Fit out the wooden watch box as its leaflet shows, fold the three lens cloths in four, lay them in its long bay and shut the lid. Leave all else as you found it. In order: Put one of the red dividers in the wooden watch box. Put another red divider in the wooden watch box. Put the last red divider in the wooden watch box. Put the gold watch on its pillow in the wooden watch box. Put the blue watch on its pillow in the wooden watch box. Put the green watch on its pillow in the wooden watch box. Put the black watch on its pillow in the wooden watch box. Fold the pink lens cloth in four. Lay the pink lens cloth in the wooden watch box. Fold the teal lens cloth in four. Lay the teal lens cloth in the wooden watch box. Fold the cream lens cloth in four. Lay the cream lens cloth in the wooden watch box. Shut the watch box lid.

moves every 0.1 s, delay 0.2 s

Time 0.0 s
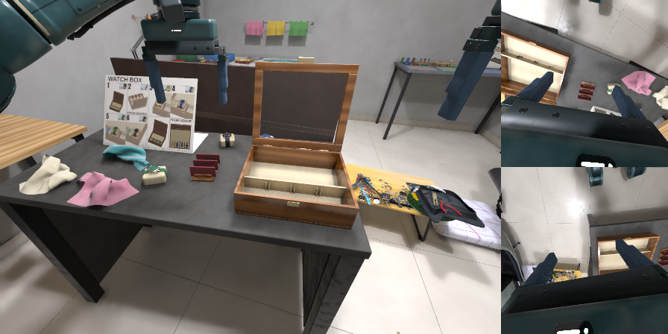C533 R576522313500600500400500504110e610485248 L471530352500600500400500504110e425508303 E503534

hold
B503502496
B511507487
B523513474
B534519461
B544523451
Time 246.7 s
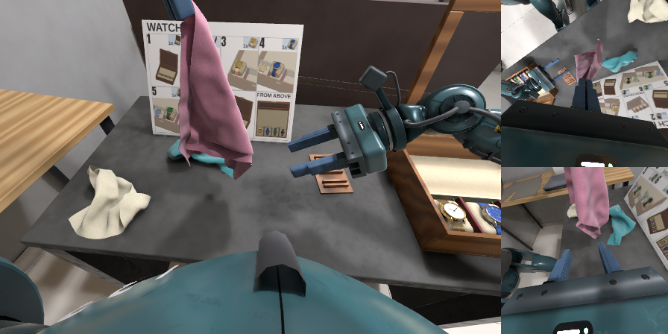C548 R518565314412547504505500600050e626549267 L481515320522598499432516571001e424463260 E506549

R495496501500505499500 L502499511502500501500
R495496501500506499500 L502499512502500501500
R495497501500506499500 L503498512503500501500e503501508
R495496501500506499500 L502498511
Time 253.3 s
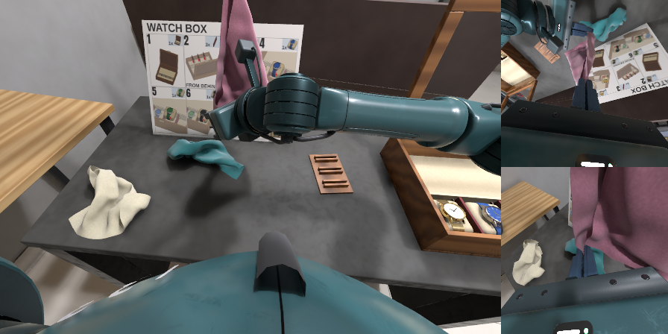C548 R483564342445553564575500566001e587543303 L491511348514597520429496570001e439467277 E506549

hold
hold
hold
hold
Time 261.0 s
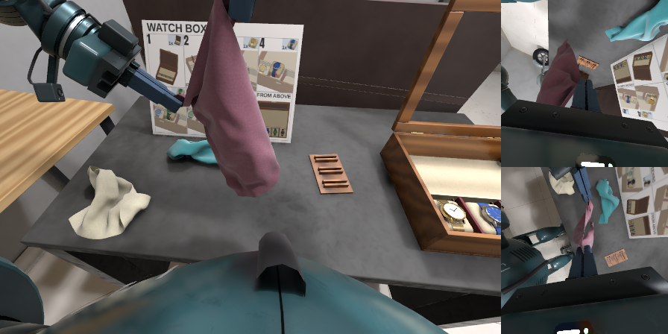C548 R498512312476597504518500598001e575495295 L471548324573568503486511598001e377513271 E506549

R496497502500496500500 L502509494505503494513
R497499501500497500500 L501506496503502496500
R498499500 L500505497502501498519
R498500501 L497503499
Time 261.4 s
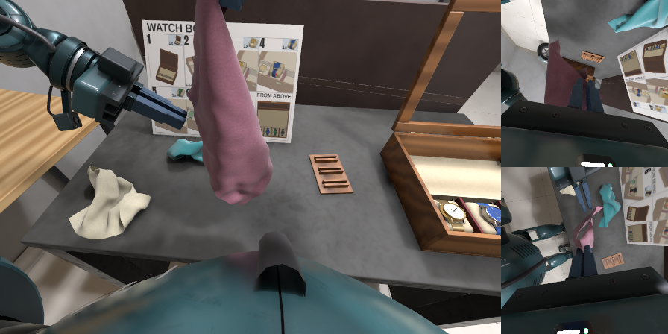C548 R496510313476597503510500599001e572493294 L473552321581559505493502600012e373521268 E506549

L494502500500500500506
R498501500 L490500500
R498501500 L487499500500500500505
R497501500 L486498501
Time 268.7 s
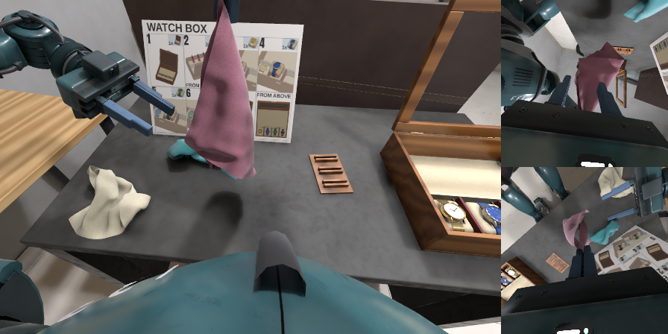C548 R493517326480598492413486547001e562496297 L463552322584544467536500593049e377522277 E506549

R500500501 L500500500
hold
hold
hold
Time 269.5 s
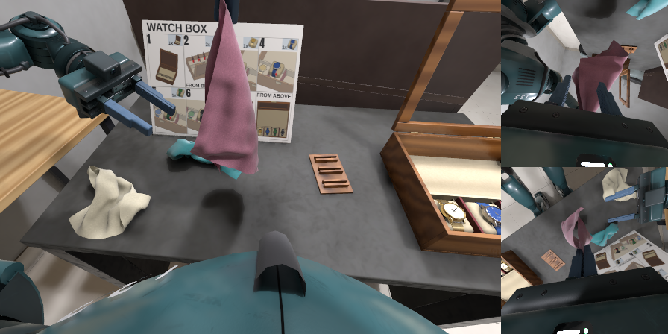C548 R493517327481598491409486539001e561496298 L463552322584542465539500592049e378522278 E506549

hold
hold
hold
hold
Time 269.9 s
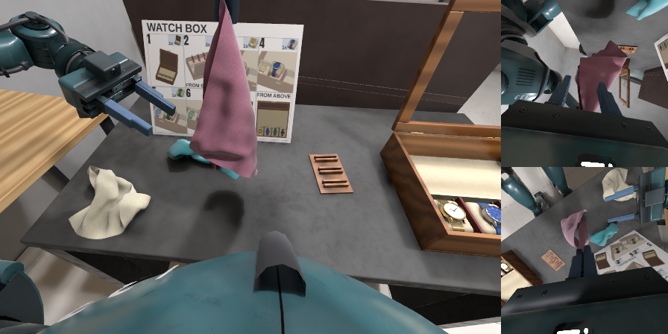C548 R493517327481598491409486540001e561496298 L463552322584542465539500592049e378522278 E506549

hold
hold
hold
hold
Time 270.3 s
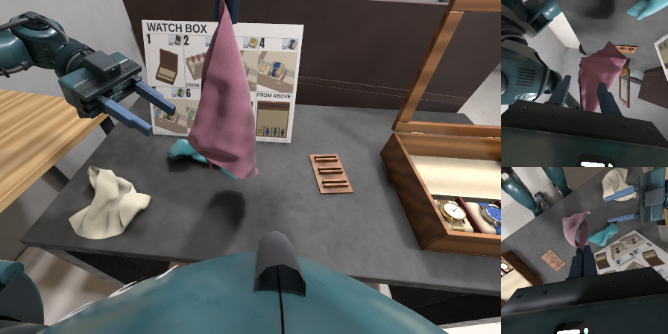C548 R493517327481598491409486540001e561496298 L463552322584542465539500592049e378522278 E506549

hold
hold
hold
hold
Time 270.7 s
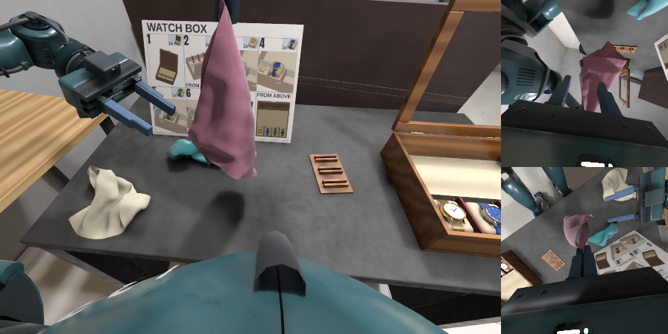C548 R493517327481598491409486540001e561496298 L463552322584542465539500592049e378522278 E506549

hold
hold
hold
hold
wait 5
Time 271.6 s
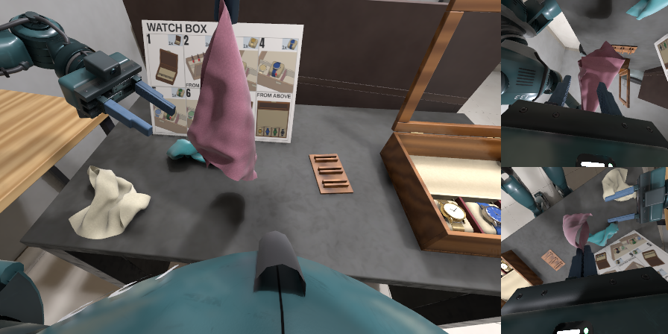C548 R493517327481598491409486540001e561496298 L463552322584542465539500592049e378522278 E506549

hold
hold
hold
hold
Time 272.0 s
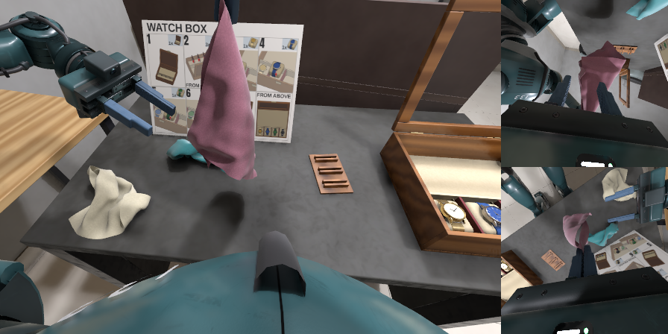C548 R493517327481598491409486540001e561496298 L463552322584542465539500592049e378522278 E506549

hold
hold
hold
hold
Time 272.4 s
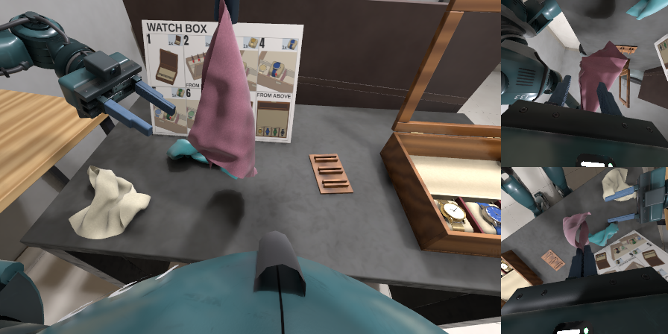C548 R493517327481598491409486540001e561496298 L463552322584542465539500592049e378522278 E506549

hold
hold
hold
hold
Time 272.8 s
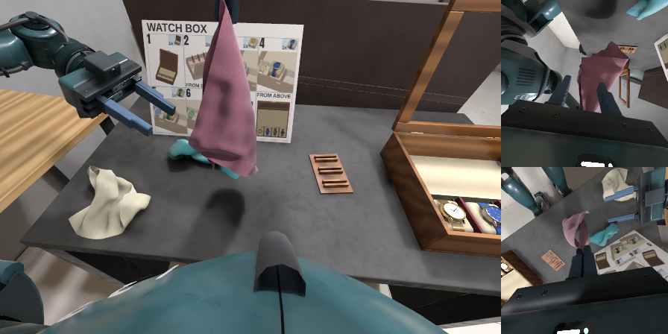C548 R493517327481598491409486540001e561496298 L463552322584542465539500592049e378522278 E506549

hold
hold
hold
hold
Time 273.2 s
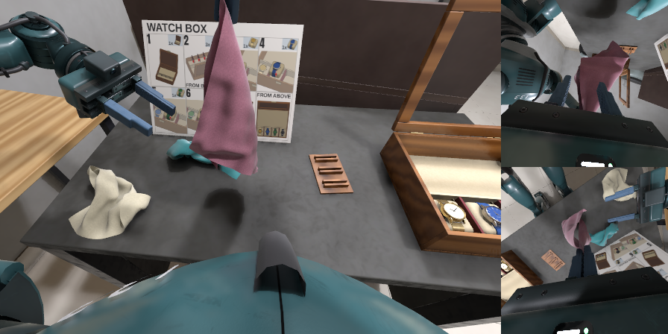C548 R493517327481598491409486540001e561496298 L463552322584542465539500592049e378522278 E506549

hold
hold
hold
L503501497500500500506
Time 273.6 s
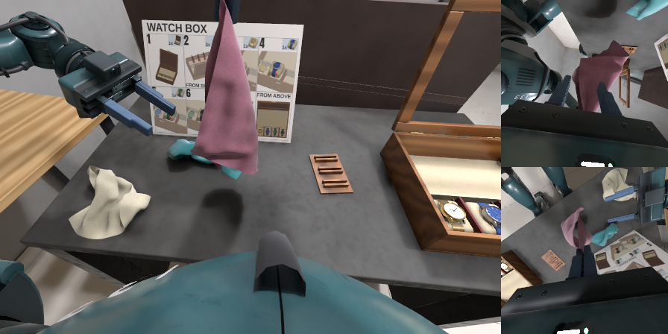C548 R493517327481598491409486540001e561496298 L463552322584542465539500592049e378522278 E506549

L507502494
L510504490
L512504488500500500505
L513504488
L513504489
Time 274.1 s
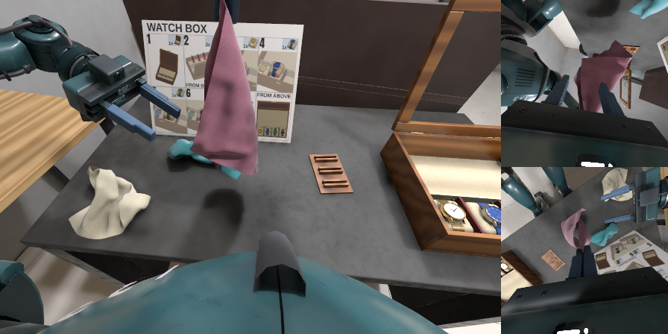C548 R493517327481598491409486540001e561496298 L466553320584542465539500592055e378522278 E506549

L513505490
L512505491500499500500
L512504492
L511504493500500500497
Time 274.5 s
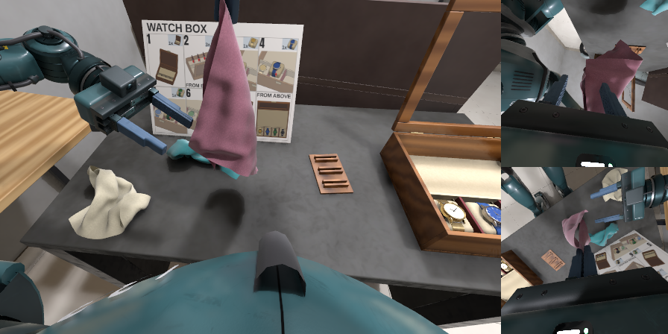C548 R493517327481598491409486540001e561496298 L471555315584542465539500592060e378522278 E506549

L511504494
L510504496
L510504496
L509504496
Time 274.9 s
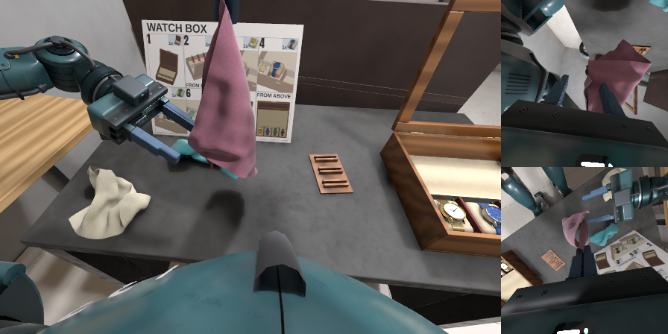C548 R493517327481598491409486540001e561496298 L476557312584542465538500592057e378523279 E506549

L507503497
L505502498500500500503
hold
L501500499500500500497
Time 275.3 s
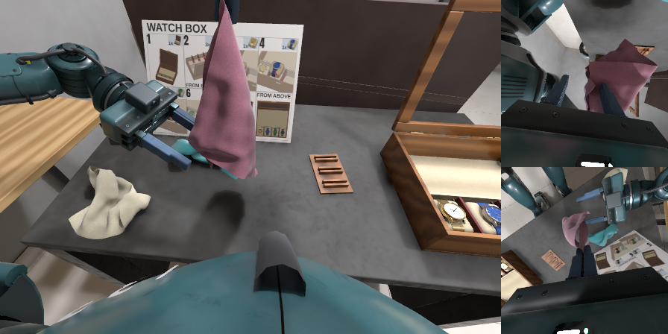C548 R493517327481598491409486540001e561496298 L480559311584542465538500592057e379522281 E506549

hold
hold
hold
hold
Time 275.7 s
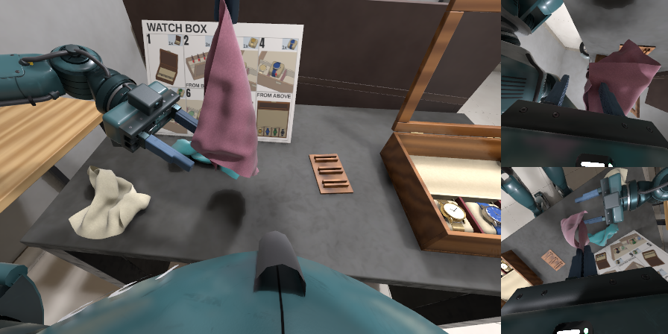C548 R493517327481598491409486540001e561496298 L481559310584542465538500592056e380522281 E506549

hold
hold
hold
hold
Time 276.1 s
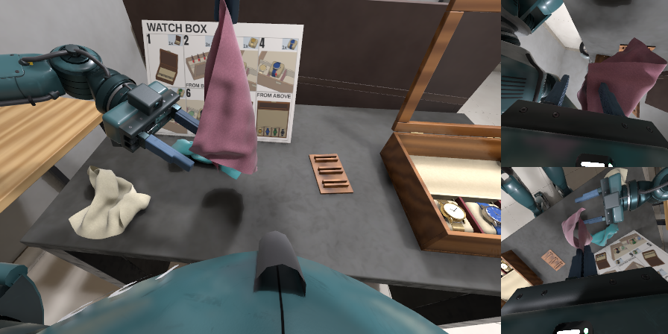C548 R493517327481598491409486540001e561496298 L481559310584542465538500592056e380522281 E506549

hold
hold
hold
hold
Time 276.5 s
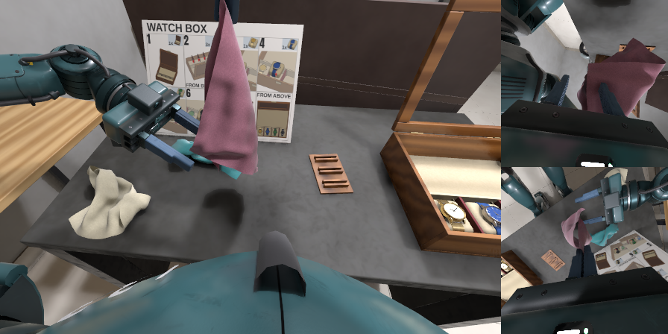C548 R493517327481598491409486540001e561496298 L481559310584542465538500592056e380522281 E506549

hold
hold
hold
hold
